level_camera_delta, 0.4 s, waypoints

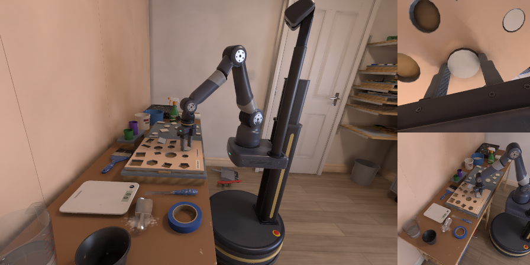R -39 403 883, -1 100 0, 53 1 85, 49. Base. Camera 484, 2 34 94, 100 -7 0

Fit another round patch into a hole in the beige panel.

R500501500500500500515 B500500500
